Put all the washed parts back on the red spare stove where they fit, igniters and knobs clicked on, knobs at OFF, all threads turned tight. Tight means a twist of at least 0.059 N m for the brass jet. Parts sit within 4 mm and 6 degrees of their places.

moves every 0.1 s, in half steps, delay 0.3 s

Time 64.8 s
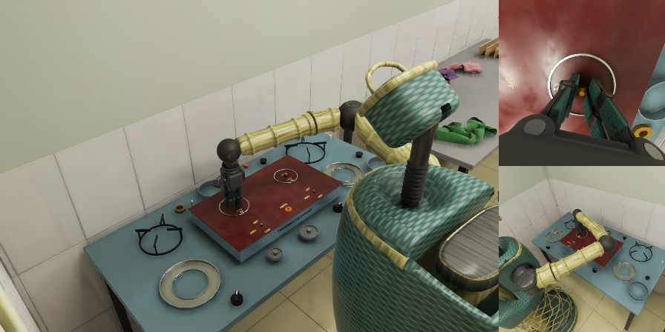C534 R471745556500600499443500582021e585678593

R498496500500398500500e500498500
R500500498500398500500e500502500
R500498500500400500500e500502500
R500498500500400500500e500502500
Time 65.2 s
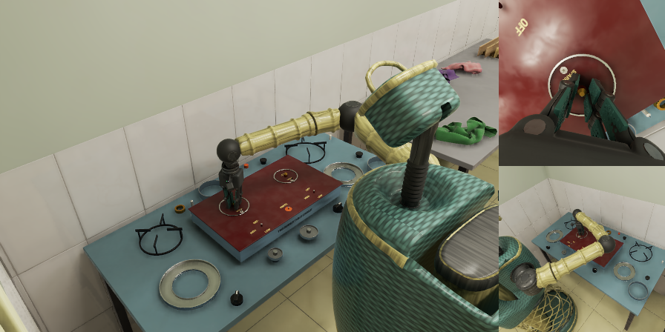C534 R471745556500600500402500521021e585678593

R500500500500398500500e500502500
R500500500500398500500e500500500
R500500500500398500500e500500500
R500500500500400500500e500502500
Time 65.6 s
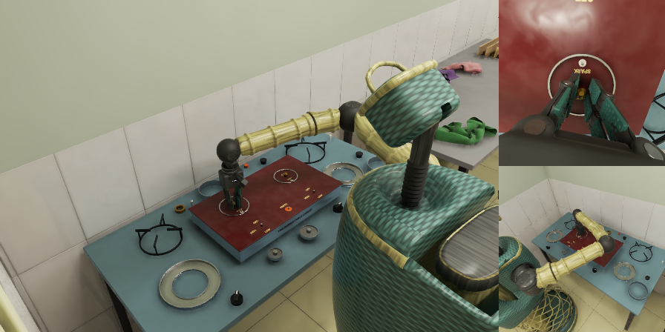C534 R471745556500600500415500447021e585678593

R500500500500406500500e500500500
R500500498500422500500e500500500
R500498498500454500488
R500500500500498500500
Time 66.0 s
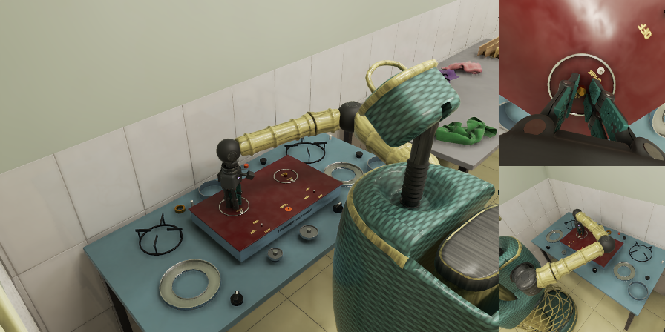C534 R471745556500600500474500403021e585678593

R500500500500540500500e504502501
R500500498500574500500e500504500
R500500498500594500500e500500500
R500500498500602500497e500500500
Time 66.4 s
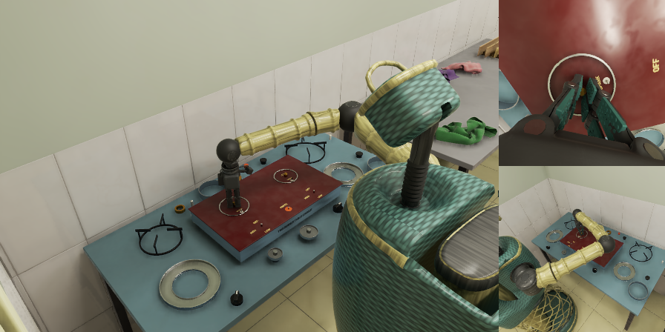C534 R471745556500600500507500400011e585678593

R500500498500602500497e500498500
R500500498500600500497e500498500
R500500498500602500500e500500500
R500500498500602500500e500500500
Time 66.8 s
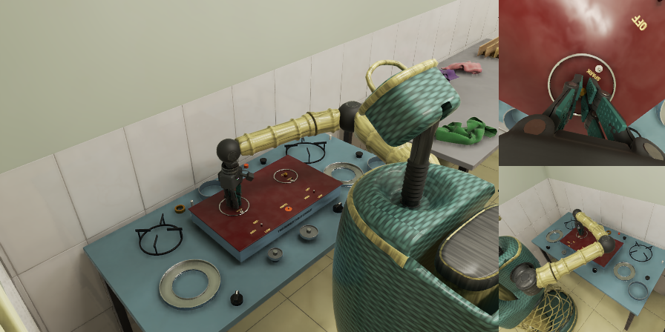C534 R471745556500600500446500416011e585678593

R500498498500600500500e500500500
R500498498500600500500e500500500
R500498498500602500500e500498500
R500498498500602500500e500498500
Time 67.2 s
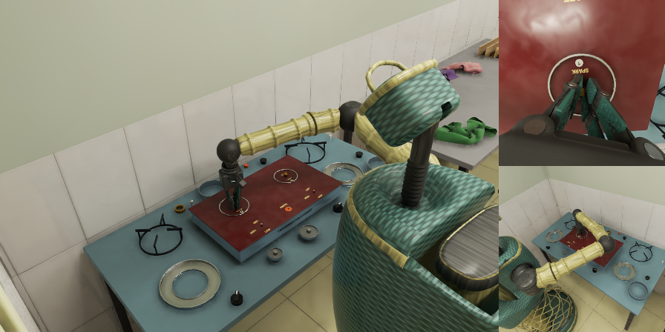C534 R471745556500600500403500476011e585678593

R500498498500602500500e500498500
R500498498500602500500e500500500
R500498498500600500500e500500500
R500498498500600500500e500500500
